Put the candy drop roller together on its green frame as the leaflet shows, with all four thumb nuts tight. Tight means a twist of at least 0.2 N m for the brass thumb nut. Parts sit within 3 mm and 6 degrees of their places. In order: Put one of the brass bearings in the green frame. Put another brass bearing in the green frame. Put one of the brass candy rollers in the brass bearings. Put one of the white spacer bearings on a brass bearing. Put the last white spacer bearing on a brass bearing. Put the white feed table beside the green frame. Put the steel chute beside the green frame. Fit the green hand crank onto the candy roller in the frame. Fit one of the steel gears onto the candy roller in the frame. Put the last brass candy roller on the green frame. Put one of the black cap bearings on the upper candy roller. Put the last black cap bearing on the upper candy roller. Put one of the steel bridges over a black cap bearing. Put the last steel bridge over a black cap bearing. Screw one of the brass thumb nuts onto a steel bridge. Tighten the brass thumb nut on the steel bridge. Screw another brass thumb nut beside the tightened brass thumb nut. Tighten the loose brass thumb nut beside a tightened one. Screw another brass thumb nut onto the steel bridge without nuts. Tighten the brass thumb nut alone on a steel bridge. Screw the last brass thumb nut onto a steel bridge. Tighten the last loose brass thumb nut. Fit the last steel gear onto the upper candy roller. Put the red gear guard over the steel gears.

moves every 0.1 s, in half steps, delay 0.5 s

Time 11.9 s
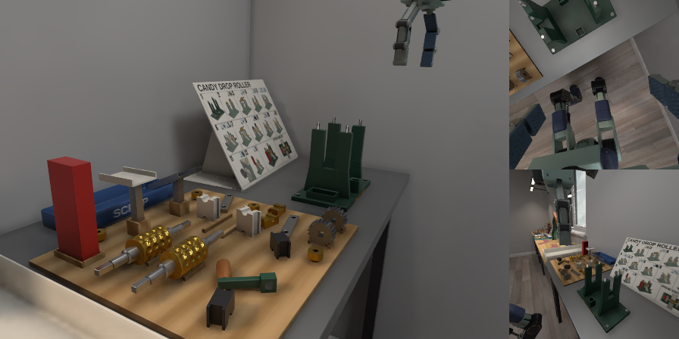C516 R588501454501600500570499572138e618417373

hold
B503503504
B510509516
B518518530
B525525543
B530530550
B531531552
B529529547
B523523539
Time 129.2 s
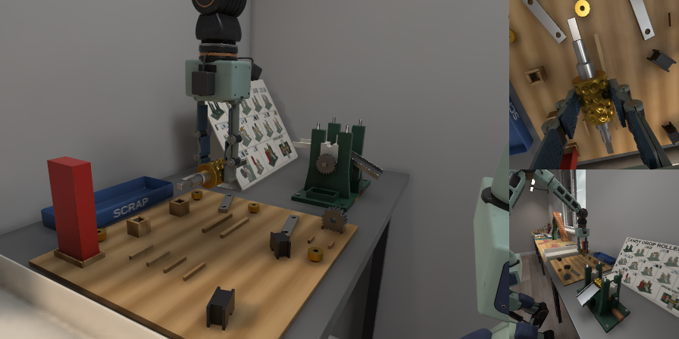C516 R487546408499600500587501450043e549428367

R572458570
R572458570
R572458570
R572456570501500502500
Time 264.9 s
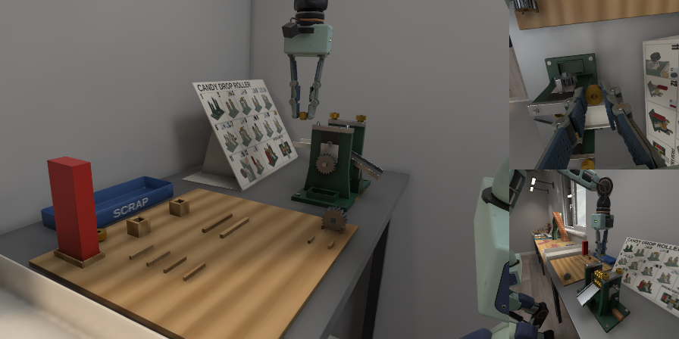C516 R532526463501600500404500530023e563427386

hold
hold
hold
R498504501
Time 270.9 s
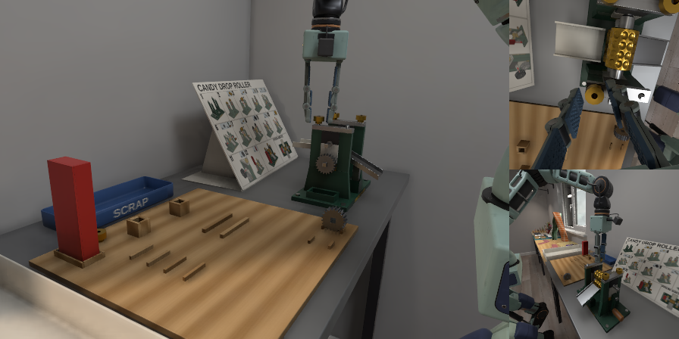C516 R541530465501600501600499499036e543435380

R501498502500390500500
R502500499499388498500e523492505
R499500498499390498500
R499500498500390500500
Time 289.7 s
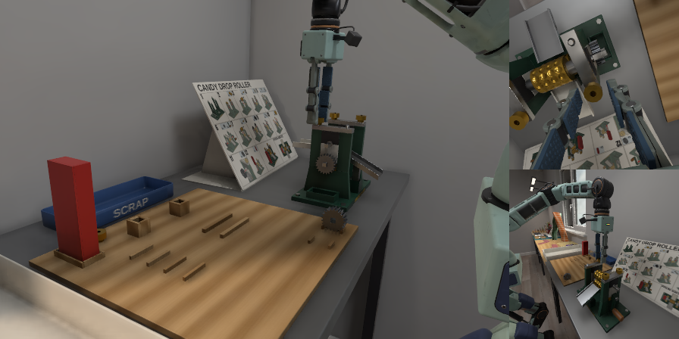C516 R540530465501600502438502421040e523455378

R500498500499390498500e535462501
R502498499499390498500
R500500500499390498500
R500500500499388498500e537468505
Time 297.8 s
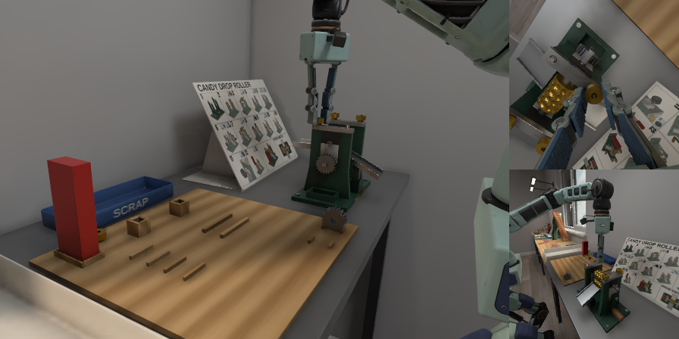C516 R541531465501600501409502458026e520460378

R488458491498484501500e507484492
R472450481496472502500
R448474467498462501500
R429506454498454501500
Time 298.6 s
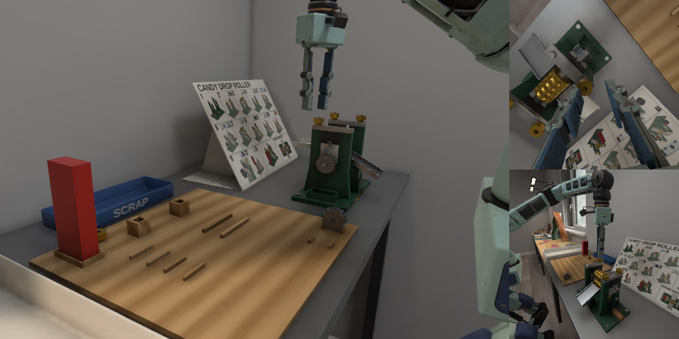C516 R537521462500600500417501444036e522456376

R421534447497450504500e496502463
R419532448497452504500e496504468
R418532447497452504500e495506471
R417534445496450505500e495506473
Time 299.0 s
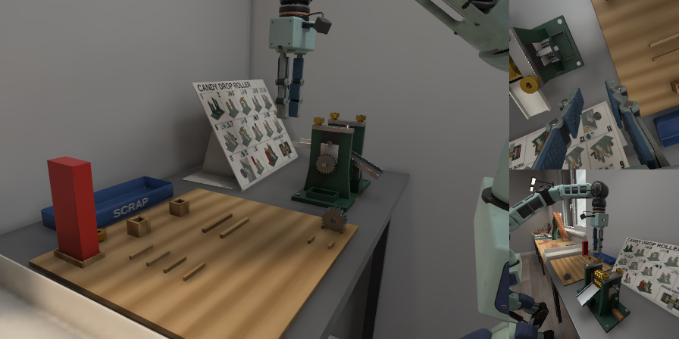C516 R519527451500600498443499418037e520454365

R420534446497450506500e495508478
R421534447498450505500
R420532446498450505500
R419532448498450505500
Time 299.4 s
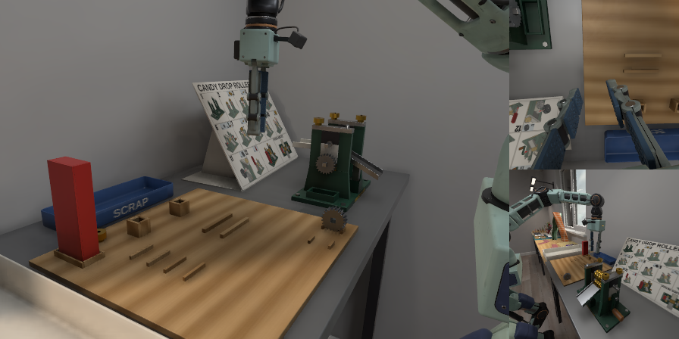C516 R502534440500600496477496403039e519456357

R419534448497452506500
R420534446498452508500e486522492
R420532446498452508500e486526492
R420532446499450507500e485526497
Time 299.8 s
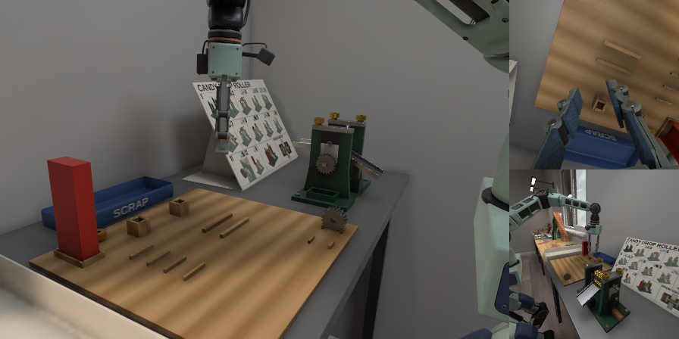C516 R484541428499600493516494402039e517458352

R419534448499450507500e485528501
R421534447498450508500e485532506
R425532450498454508500e486534508
R429530454498456508500e486534512
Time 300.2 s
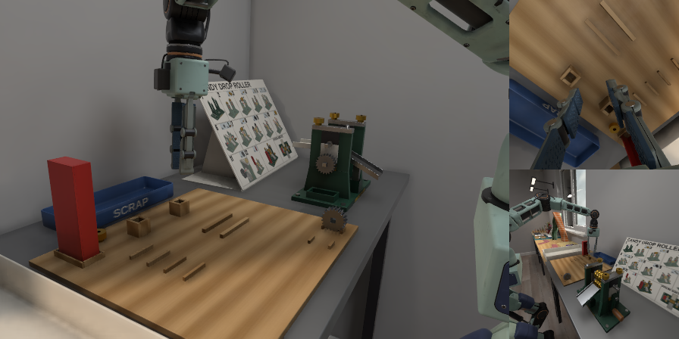C516 R466549416497600491551493414039e515462350

R442532461499464507500e487532509
R456532469499472507500e489528506
R474526482500482504500
R490518494499492503500
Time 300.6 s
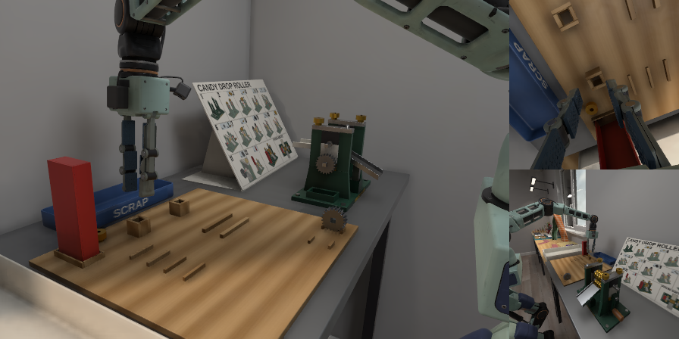C516 R449556405497599489580495440039e511469350

R496510497
hold
hold
hold
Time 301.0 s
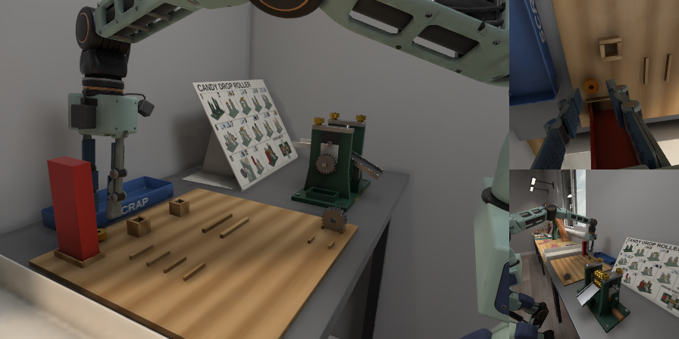C516 R437563397496599487592499462039e508476353

R499508503501500502500
R499520503
R500530500
R500532500501502502500
R499526498
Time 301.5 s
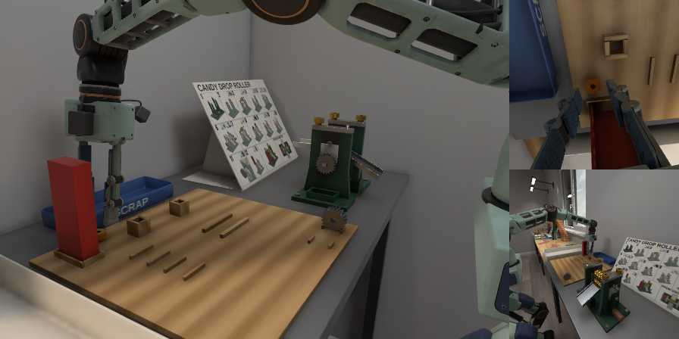C516 R436565396496599487593499464039e508478353

R499516498500500500500
R499508498
hold
hold
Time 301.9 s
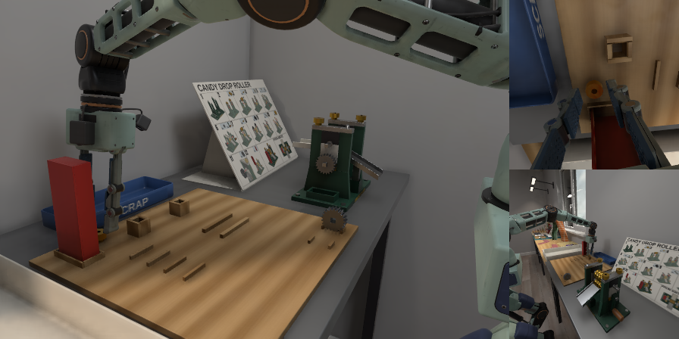C516 R436569397495599487593500464039e507479353

R500500500500500500474
hold
hold
hold
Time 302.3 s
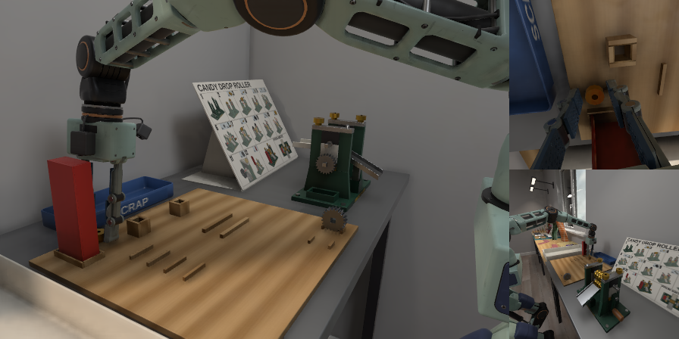C516 R436573396495599487593500463039e507481353

hold
hold
R500498500
R501490502
R501482502
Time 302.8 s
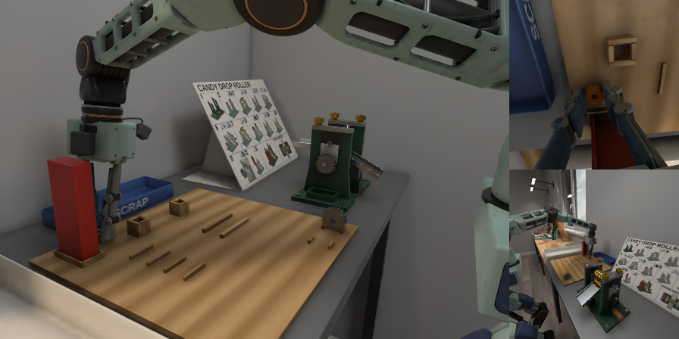C516 R436572396495599487593500463025e507481353

R500470504
R501462506
R503468505
R501480502
R500490500
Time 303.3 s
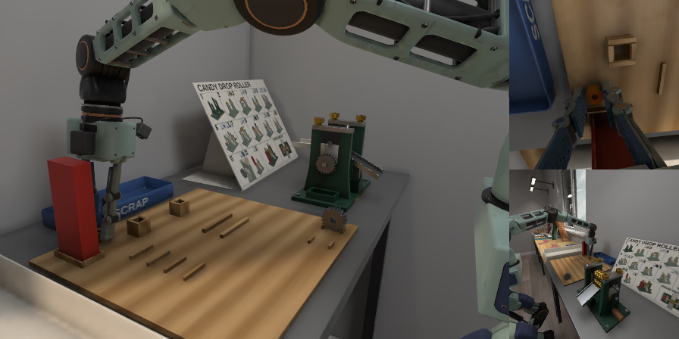C516 R436572396494599487593500463024e507480353

hold
hold
hold
R502488504501494502500
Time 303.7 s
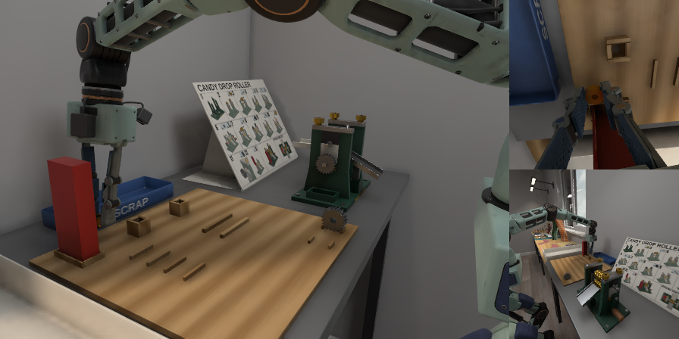C516 R436565397494599487593501463024e508477353

R508474507503486501500e504488495
R527458515504468503500e513470491
R546452525507450505500e520450487
R570456537507438505500e527440487
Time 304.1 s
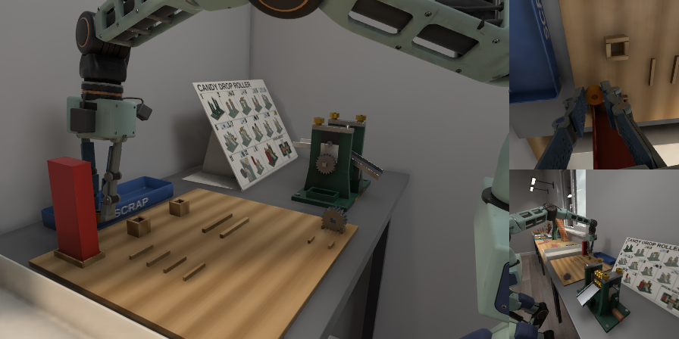C516 R436564398494599487593500463024e508477354

R584468541509432504500
R590474544509428504500
R589474542508428502500
R589474542510426501500
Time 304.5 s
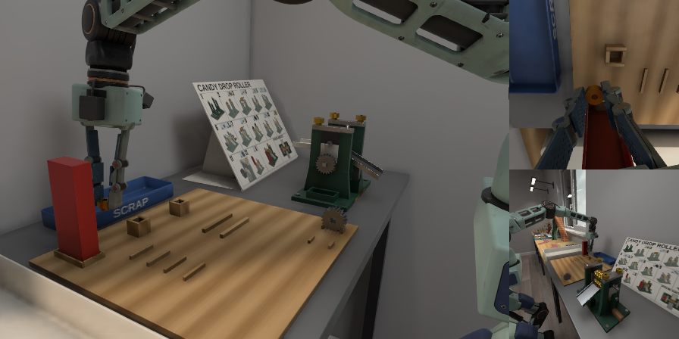C516 R440557400495599489598503481024e510473352

R588474543510428501500e541446507
R589474542509428500500e542450511
R590474544509428500500e548448517
R590474544509426500500e552448520
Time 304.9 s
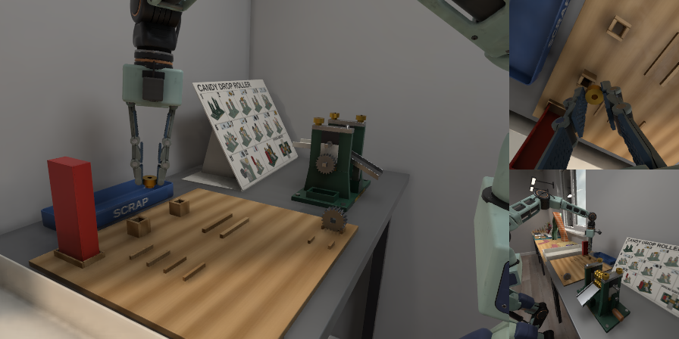C516 R458550409495600492594508532024e517459350

R590474544508426498500
R590474544508428498500
R590474544508428498500
R589474542507428496500
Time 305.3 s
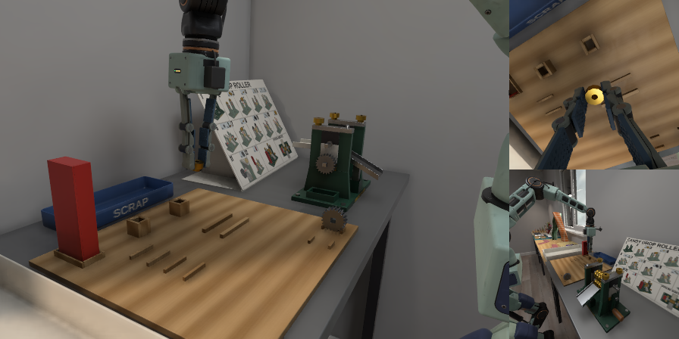C516 R478545418496600496564505577024e526446352

R589474542508428493500e557466521
R589474545508428493500e558470518
R589474542506428494500e561472519
R589474542506426494500e562474518
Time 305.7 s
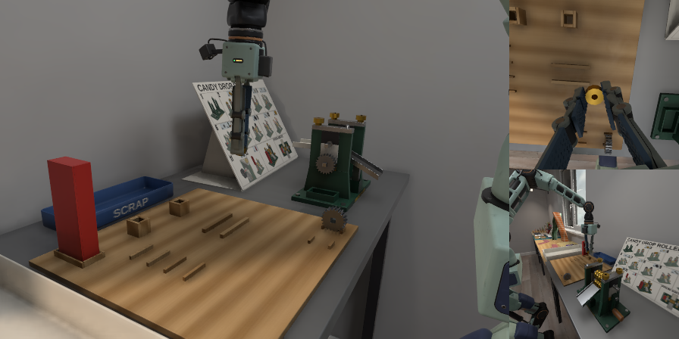C516 R498539427497600500514500599024e539434357

R589474542508426493500e561476515
R589474542507428492500e557480512
R589474542507428492500e552486512
R588476543504430491500
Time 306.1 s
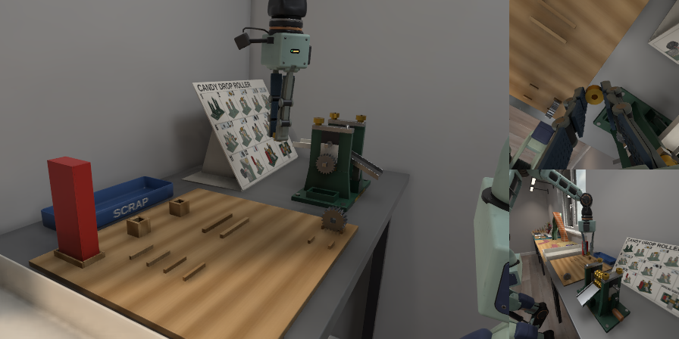C516 R517534436499600504460496591024e553426363

R581478540504434491500
R567488534505444493500
R550498525505456493500
R530506518503470494500
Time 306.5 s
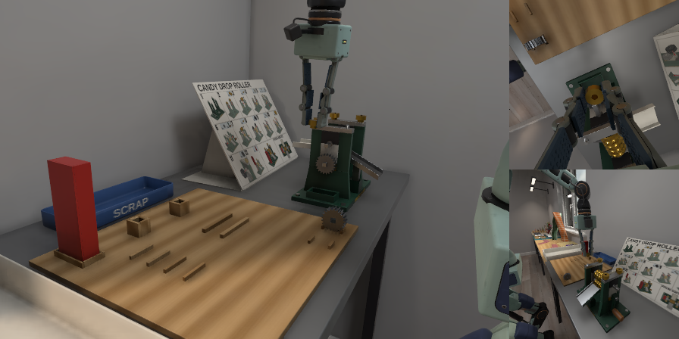C516 R537528445500600508418495557024e566421366

R514512508501484497500
R504510503
R501504502502498499500
R500500500
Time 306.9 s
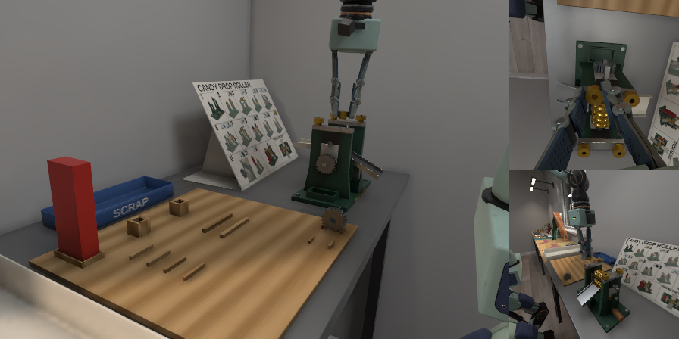C516 R553524453501599511401499514024e575419368

R500498500500500500500
R500498500
R500500500
R498504501
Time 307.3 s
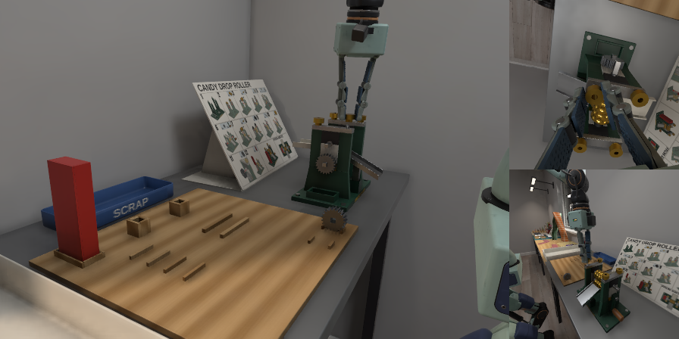C516 R556526455501599512400501503024e575419370

R498508501501500502500
R498510501
R500508500
R500508500
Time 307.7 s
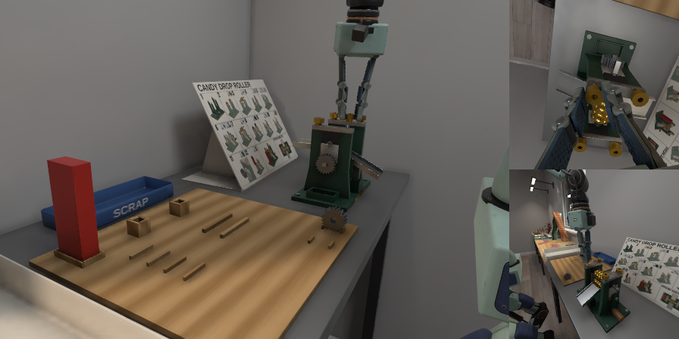C516 R556526455501599513400501502024e575419370

R500508500
hold
hold
R500502500500500500514
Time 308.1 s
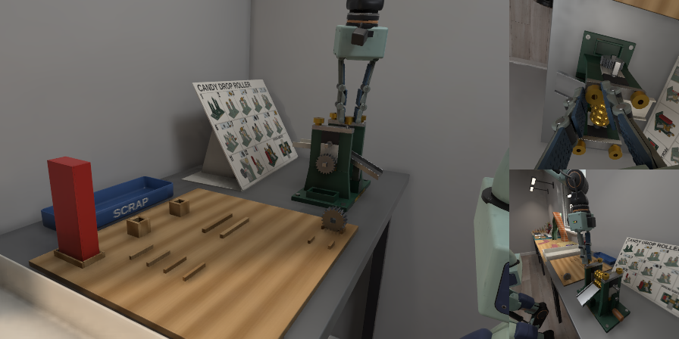C516 R556528455501599513400500502024e575419370

R500502500500500500512
hold
hold
R500500500498500501500
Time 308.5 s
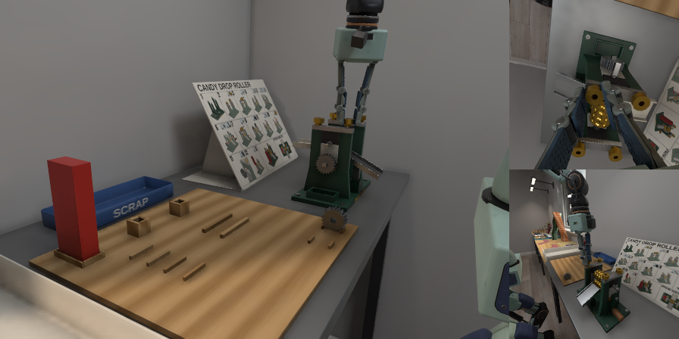C516 R556529455501599513400500502024e574419370

R498500501496500500500
R499500503493500499500
R499500503491500500500
R501500502489500501500
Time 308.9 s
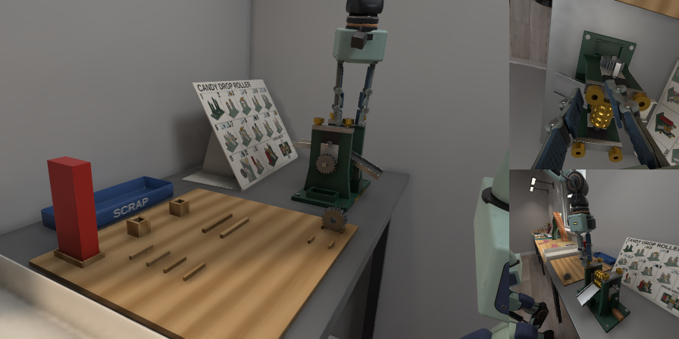C516 R556529455501599513400500502036e574419370

R499500503488498502500
R499502503489498501500
R499502503493500499500
R500500500
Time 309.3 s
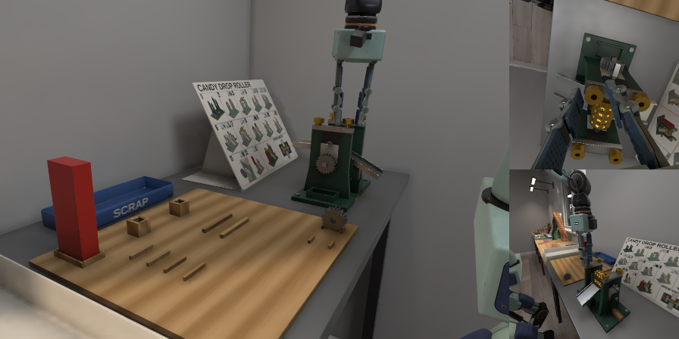C516 R556529456501600509400501502036e572420372

hold
hold
R500500500500500500477
hold
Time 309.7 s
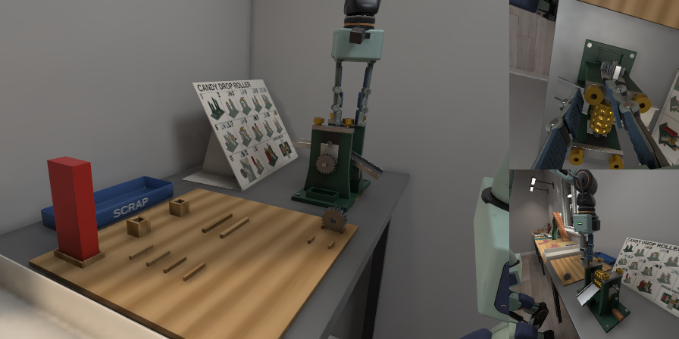C516 R556529456500600501400500502036e569422376

hold
hold
hold
hold
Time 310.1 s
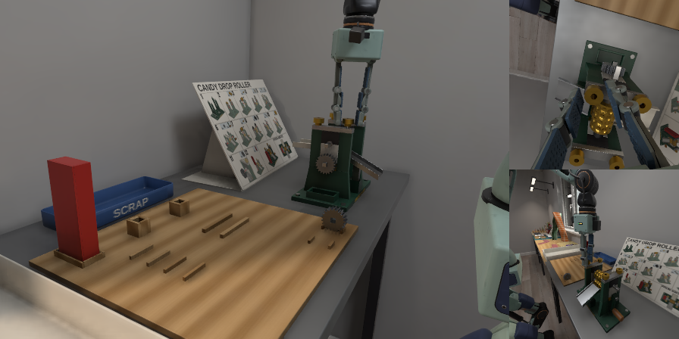C516 R556529456500600500400500502036e568422377

hold
hold
R498502501500508500500
R498502501500546500500
